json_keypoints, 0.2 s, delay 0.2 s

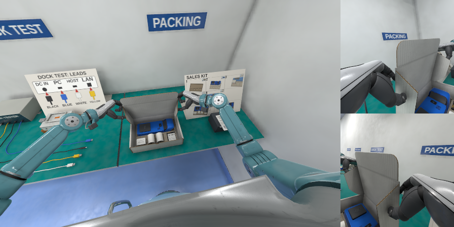R 532 -136 205, 11 67 -74, 86 30 41, 19, tips 14 22 123, 16 69 124, 6 44 71. L 535 132 205, 10 -67 -74, -86 32 -41, 18, tips 14 -23 123, 16 -69 124, 6 -44 71. Base. Head -12 50. Camera 114 -15 656, 62 -13 -77, -20 -98 0
{"right": {"points": [517.8, -215.6, 293.2, 514.9, -141.6, 196.9, 548.3, -129.9, 212.6], "thumb": [13.9, 22.4, 123.1], "index": [15.7, 68.5, 123.8], "middle": [6.1, 43.7, 71.2]}, "left": {"points": [523.4, 212.6, 293.1, 519.0, 138.4, 197.0, 551.5, 126.2, 212.4], "thumb": [13.7, -23.2, 123.0], "index": [15.7, -68.7, 123.8], "middle": [6.4, -43.8, 70.8]}, "base": [0.0, 0.0, 0.000], "head": [-0.202, 0.879]}

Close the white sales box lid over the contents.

{"right": {"points": [457.7, -214.2, 257.9, 477.6, -139.4, 164.5, 504.3, -128.7, 185.6], "thumb": [15.7, 23.5, 124.2], "index": [16.0, 66.4, 125.1], "middle": [6.1, 43.8, 66.2]}, "left": {"points": [462.5, 212.7, 257.3, 480.7, 137.2, 164.0, 507.5, 125.7, 185.7], "thumb": [15.6, -23.5, 124.2], "index": [16.0, -67.6, 125.1], "middle": [6.4, -43.9, 65.8]}, "base": [0.0, -0.1, 0.000], "head": [-0.199, 0.879]}
